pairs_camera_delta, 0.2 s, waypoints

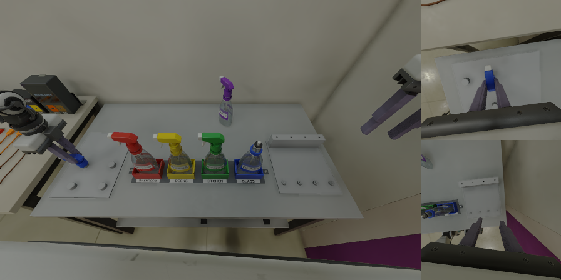R 423 -23 381, 0 62 79, 97 21 -16, 50. L -517 66 586, 0 61 79, 0 -79 61, 21. Base. Head 3 52. Camera 1324, 0 -62 -79

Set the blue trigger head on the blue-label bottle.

R: position x=+0 y=+0 z=+0 | L: position x=+41 y=-44 z=-59 rotation rx=-0.1 ry=+0.0 rz=+0.0 grip=-20 | base forward=-1 left=+0 turn_left=+0.0 | head pan=-0.9 tilt=-0.4
